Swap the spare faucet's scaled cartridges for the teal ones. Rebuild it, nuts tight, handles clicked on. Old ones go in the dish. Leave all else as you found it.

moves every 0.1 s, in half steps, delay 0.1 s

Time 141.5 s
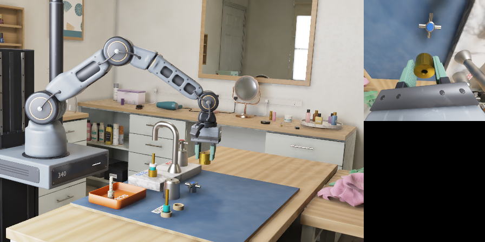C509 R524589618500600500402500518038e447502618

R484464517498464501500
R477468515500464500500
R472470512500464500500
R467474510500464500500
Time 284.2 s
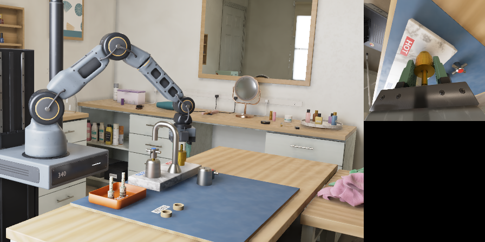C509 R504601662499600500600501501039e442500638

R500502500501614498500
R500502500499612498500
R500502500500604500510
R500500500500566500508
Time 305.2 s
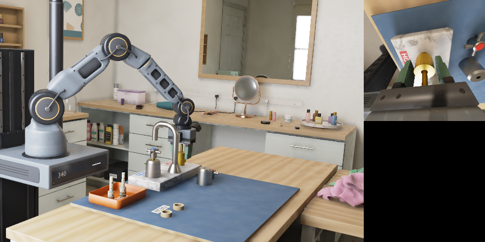C509 R504602662500600500596500473047e442500638

R500500500500388500500
R500500500500388500500
R499500498500388500500
R499500498498390501500
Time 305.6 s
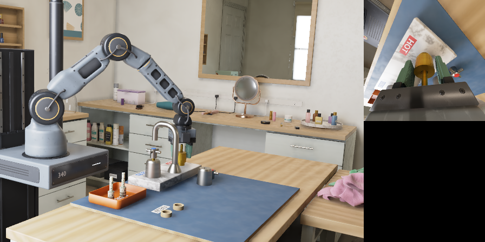C509 R504602662500600500585500553047e442500638

R500498500498388501500
R501500502500388500500
R500500500500390500500
R499500498500390500500
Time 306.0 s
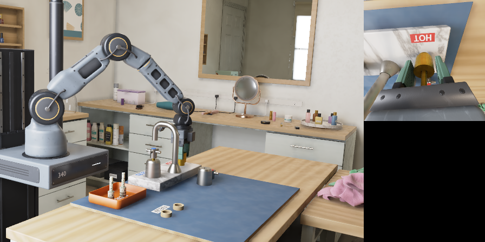C509 R504602662500600500518500598047e442500639

R500500500500396500460
R500500500500432500460
R500500500500482500460
R500500500500542500500
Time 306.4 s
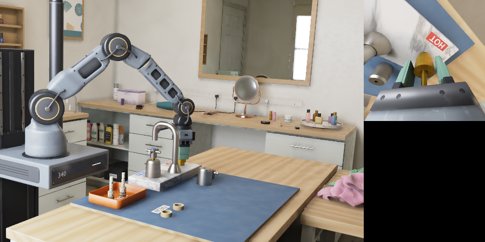C509 R504602662500600500469500595042e442500638

R500500500500588500460
R500500500500608500490
R500500500500612500490
R500500500500612500490
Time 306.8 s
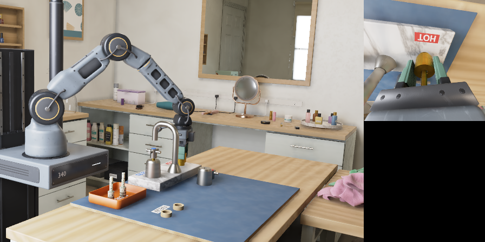C509 R504602662500600500541500591039e442500639

R500500500500610500500
R500500500502612499500
R500500500502612499500
R500500500502612499500
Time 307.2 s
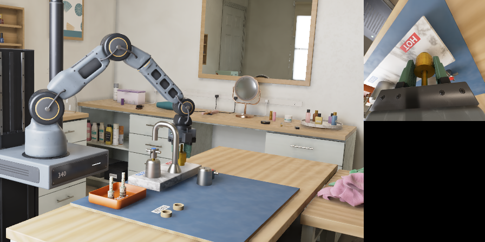C509 R504602662500600500595500531039e442500638

R500500500502610499500
R500500500500612500500
R500500500499604498510
R500500500499568498509
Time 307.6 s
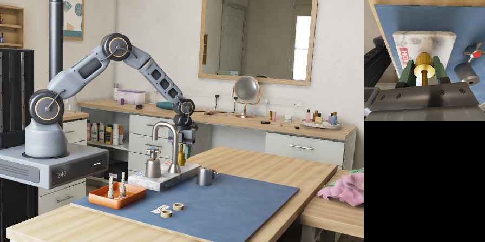C509 R504602662500600500588500453039e442500639

R500500500500520500500
R500498500500466500500
R500500500499426498500
R500500500499408498500
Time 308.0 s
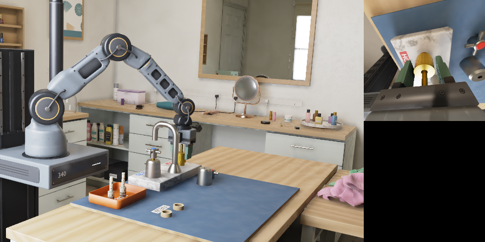C509 R504602662500600500595500468048e442500639

R500500500500404500500
R500500500500404500500
R499500498500406500500
R499500498498406501500
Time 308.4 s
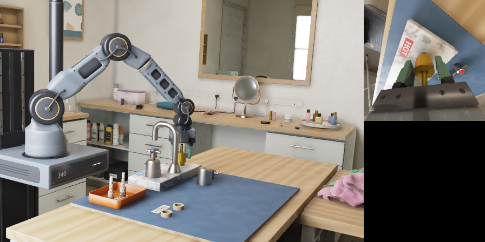C509 R504602662500600500593500537048e442500638

R500500500498404501500
R500500500500404500500
R500500500500406500500
R500498500500406500500
